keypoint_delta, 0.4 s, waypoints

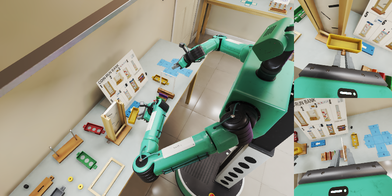R 181 845 953, -53 78 33, 53 0 85, 22. L -55 1016 662, -63 76 17, 26 0 96, 15. Base. Camera 1936, 0 78 63, 100 1 0

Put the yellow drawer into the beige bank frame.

R500500500 L488553408510500513505500525 B500500500
